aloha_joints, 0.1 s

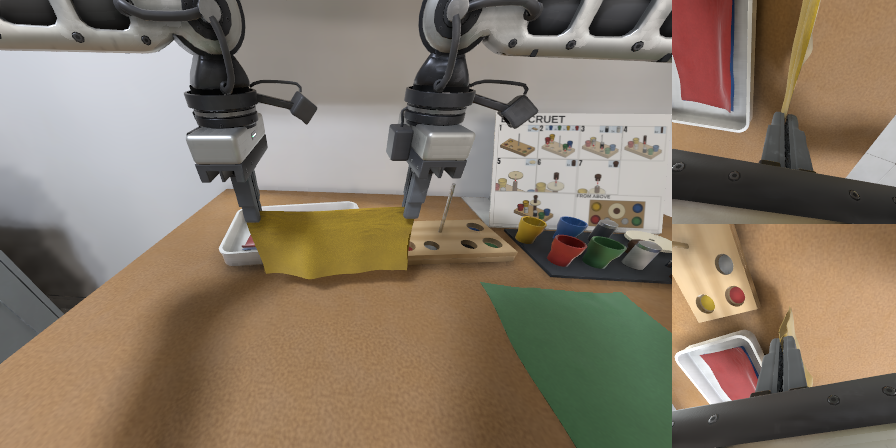R joints 134 39 -108 103 -60 92 -25, 407 -156 172, 10 -1 -100, -99 9 -10, 2. L joints 130 24 -105 93 -59 89 -31, 427 74 170, 9 -1 -100, -99 9 -9, 2. Torso joints 228. Base. Head -7 31. Camera 129 -11 324, 85 -10 -52, -12 -99 0
[2.264, 0.424, -1.827, 1.616, -1.027, 1.558, -0.543, 0.02, 2.340, 0.677, -1.877, 1.795, -1.048, 1.602, -0.436, 0.02, 0.228, 0.000, 0.000, 0.000, -0.121, 0.550]

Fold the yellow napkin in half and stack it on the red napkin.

[2.272, 0.459, -1.862, 1.569, -1.061, 1.555, -0.585, 0.04, 2.297, 0.573, -1.865, 1.656, -1.074, 1.582, -0.512, 0.04, 0.228, 0.000, 0.000, 0.000, -0.120, 0.550]
